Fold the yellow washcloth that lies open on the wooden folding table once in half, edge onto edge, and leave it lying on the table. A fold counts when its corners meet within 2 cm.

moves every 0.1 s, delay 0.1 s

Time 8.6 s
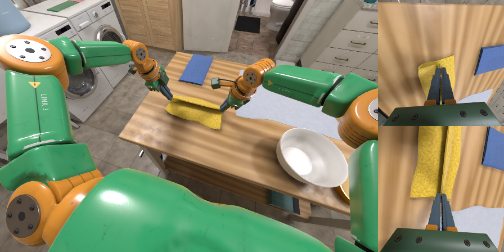C558 R537605333488594531527473592003e566535269 L483605348528594519527473592003e438533296

L498499491
L499500495
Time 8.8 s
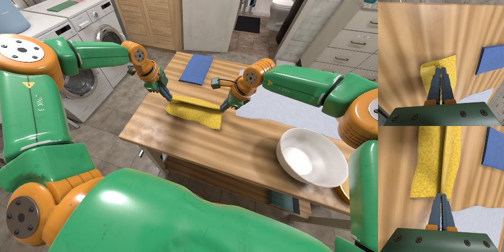C558 R537605333488594531527473592003e566535269 L482605346528594520527473592003e437533295

hold
hold
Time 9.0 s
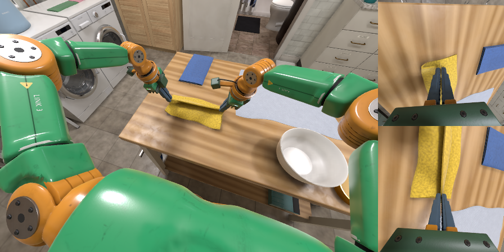C558 R537605333488594532527473592003e566535269 L482605346528594519527473592003e437533295

R501500498
hold
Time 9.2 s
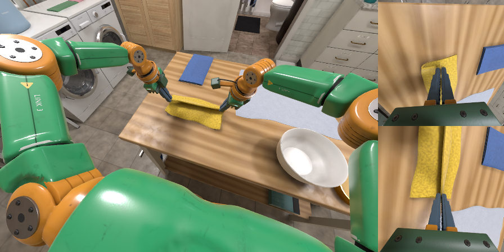C558 R537605333488594531527473592003e566535269 L482605346528594519527473592003e437533295

R501499498501500500540 L501499499501500500527
R502498503501500500540 L502499505
